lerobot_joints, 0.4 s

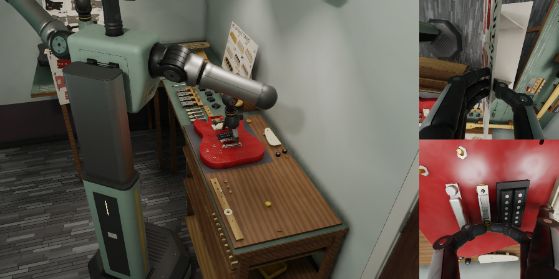R joints 29 71 -55 115 -73 -33 89, 378 -391 70, 9 -10 -99, 82 58 2, 2, tips 0 -12 128, 23 92 138, 0 7 130, -23 91 139. L joints 157 63 -147 118 -84 21 -3, 434 413 402, 5 5 -100, 72 69 8, 0, tips 0 9 144, 23 -6 146, 0 -6 146, -23 -6 145. Torso joints 871. Base. Camera -1059 -747 1122, 77 26 -59, 33 -94 2
{"right_j1.pos": 28.6, "right_j2.pos": 71.0, "right_j3.pos": -54.9, "right_j4.pos": 115.4, "right_j5.pos": -72.9, "right_j6.pos": -33.3, "right_j7.pos": 89.1, "right_grip.pos": 1, "right_thumb_x.pos": 0.0, "right_thumb_y.pos": -12.5, "right_thumb_z.pos": 128.2, "right_index_x.pos": 23.0, "right_index_y.pos": 91.6, "right_index_z.pos": 138.2, "right_middle_x.pos": 0.0, "right_middle_y.pos": 6.7, "right_middle_z.pos": 130.1, "right_ring_x.pos": -23.0, "right_ring_y.pos": 90.9, "right_ring_z.pos": 138.7, "left_j1.pos": 157.4, "left_j2.pos": 62.7, "left_j3.pos": -146.7, "left_j4.pos": 118.4, "left_j5.pos": -83.9, "left_j6.pos": 21.3, "left_j7.pos": -2.9, "left_grip.pos": 0, "left_thumb_x.pos": 0.0, "left_thumb_y.pos": 9.0, "left_thumb_z.pos": 143.7, "left_index_x.pos": 23.0, "left_index_y.pos": -6.3, "left_index_z.pos": 145.7, "left_middle_x.pos": 0.0, "left_middle_y.pos": -6.1, "left_middle_z.pos": 145.6, "left_ring_x.pos": -23.0, "left_ring_y.pos": -5.8, "left_ring_z.pos": 145.5, "t1.pos": 870.6, "forward.pos": 0.0, "left.pos": 0.0, "turn_left.pos": 0.0}

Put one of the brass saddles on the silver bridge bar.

{"right_j1.pos": 29.0, "right_j2.pos": 71.4, "right_j3.pos": -53.6, "right_j4.pos": 112.2, "right_j5.pos": -73.1, "right_j6.pos": -25.0, "right_j7.pos": 85.9, "right_grip.pos": 0, "right_thumb_x.pos": 0.0, "right_thumb_y.pos": -10.6, "right_thumb_z.pos": 126.9, "right_index_x.pos": 23.0, "right_index_y.pos": 91.8, "right_index_z.pos": 138.3, "right_middle_x.pos": 0.0, "right_middle_y.pos": 3.0, "right_middle_z.pos": 127.6, "right_ring_x.pos": -23.0, "right_ring_y.pos": 91.1, "right_ring_z.pos": 138.9, "left_j1.pos": 157.5, "left_j2.pos": 62.7, "left_j3.pos": -146.7, "left_j4.pos": 118.5, "left_j5.pos": -84.0, "left_j6.pos": 21.2, "left_j7.pos": -2.8, "left_grip.pos": 0, "left_thumb_x.pos": 0.0, "left_thumb_y.pos": -12.7, "left_thumb_z.pos": 130.9, "left_index_x.pos": 23.0, "left_index_y.pos": 7.0, "left_index_z.pos": 138.7, "left_middle_x.pos": 0.0, "left_middle_y.pos": 6.9, "left_middle_z.pos": 138.7, "left_ring_x.pos": -23.0, "left_ring_y.pos": 9.0, "left_ring_z.pos": 137.6, "t1.pos": 870.7, "forward.pos": -0.1, "left.pos": 0.0, "turn_left.pos": 0.0}
